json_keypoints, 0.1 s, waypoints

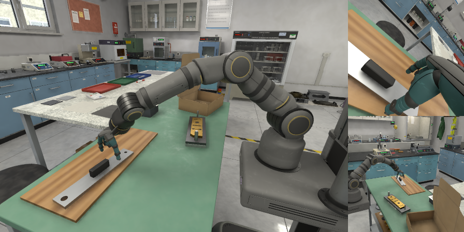R 617 211 872, 1 -1 -100, 97 -23 1, 50, tips 13 -4 105, 13 82 105, 5 36 62. Base. Camera 253 618 1224, 29 -88 -39, -95 -32 2
{"arm": {"points": [615.9, 211.9, 991.9, 582.9, 219.1, 871.6, 651.1, 203.0, 872.3], "thumb": [13.0, -3.6, 104.7], "index": [12.6, 81.8, 105.4], "middle": [5.3, 36.3, 62.2]}, "base": [0.0, 0.0, 0.000]}

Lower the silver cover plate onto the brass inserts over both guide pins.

{"arm": {"points": [630.9, 251.5, 978.0, 597.9, 256.9, 857.6, 667.0, 246.0, 858.5], "thumb": [13.0, -3.5, 104.8], "index": [12.6, 81.7, 105.5], "middle": [5.3, 36.9, 61.6]}, "base": [0.0, -0.3, 0.000]}
